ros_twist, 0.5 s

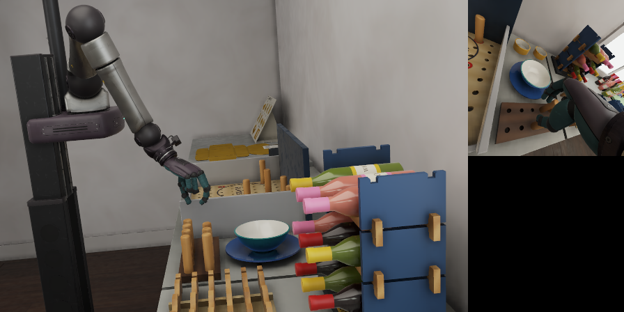R 403 -265 163, 9 -5 -99, 88 -47 10, 35, tips 15 22 124, 24 72 125, 6 71 125, -10 40 66, -21 39 60. Base. Camera 497 -1664 556, 2 98 -19, 100 -4 -8

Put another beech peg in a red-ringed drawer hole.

twist: {linear: {x: -0.029, y: -0.056, z: -0.031}, angular: {x: -0.01, y: -0.01, z: -0.11}}
gripper: {position: 0.034}
thumb: {thumb_x: 0.000, thumb_y: 0.000, thumb_z: 0.000}
index: {index_x: 0.000, index_y: 0.000, index_z: 0.000}
middle: {middle_x: 0.000, middle_y: 0.000, middle_z: 0.000}
ring: {ring_x: 0.000, ring_y: 0.000, ring_z: 0.000}
little: {little_x: 0.000, little_y: 0.000, little_z: 0.000}
cmd_vel: {linear: {x: 0.000, y: 0.000}, angular: {z: 0.000}}
